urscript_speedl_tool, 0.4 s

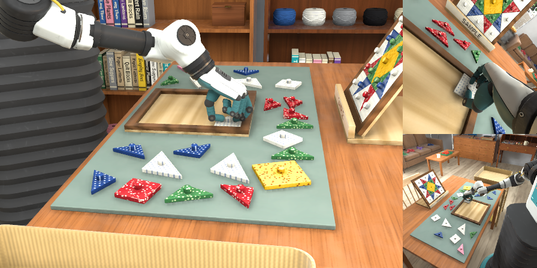R 53 395 983, 0 100 0, 100 0 -9, 9, tips 17 29 106, 18 61 107, 6 44 65, -10 42 58, -22 41 52. Base. Camera 414, -1 39 92, 100 3 0

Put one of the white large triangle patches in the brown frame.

speedl(in_tool([0.000, 0.000, -0.006, 0.00, 0.00, 0.00]), a=5)
rq_move(227)
set_thumb([0.001, 0.003, 0.001])
set_index([0.000, 0.006, 0.000])
set_middle([0.000, -0.003, 0.015])
set_ring([-0.001, -0.001, 0.005])
set_little([0.001, -0.004, 0.007])
set_base([0.000, 0.000, 0.000])
